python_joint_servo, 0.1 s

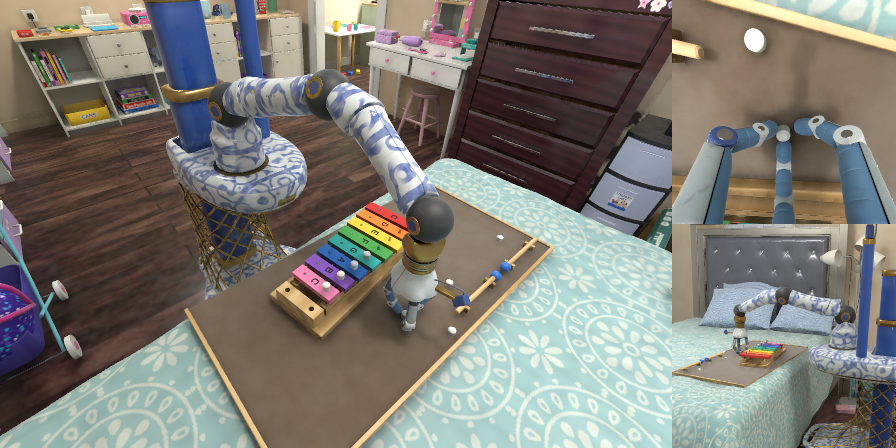R joints -14 69 -33 53 34 66 96, 682 7 26, 0 0 -100, -35 -94 0, 20, tips 0 -17 145, 19 11 144, -14 8 144. Torso joints 417. Base. Camera 872 -377 597, -56 53 -64, 68 74 1
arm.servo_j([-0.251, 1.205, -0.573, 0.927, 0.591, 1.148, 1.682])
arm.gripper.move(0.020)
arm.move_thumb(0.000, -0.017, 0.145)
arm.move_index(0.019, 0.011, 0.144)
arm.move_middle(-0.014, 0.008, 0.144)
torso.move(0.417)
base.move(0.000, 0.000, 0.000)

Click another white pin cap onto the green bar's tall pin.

arm.servo_j([-0.260, 1.200, -0.577, 0.941, 0.589, 1.136, 1.683])
arm.gripper.move(0.028)
arm.move_thumb(0.000, -0.023, 0.147)
arm.move_index(0.019, 0.011, 0.146)
arm.move_middle(-0.020, 0.012, 0.146)
